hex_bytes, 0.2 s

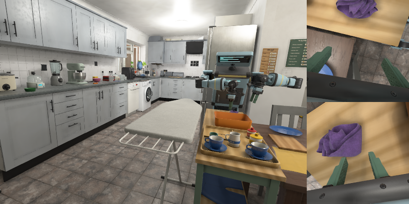R 696 321 1393, 4 100 6, -53 8 -84, 46. L 892 261 1405, -22 97 1, 34 7 94, 110. Base. Camera 1207, 1 20 98, 100 -3 0

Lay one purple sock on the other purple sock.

8A28009407FF7F383A9406317B17067918B57F400E800800800
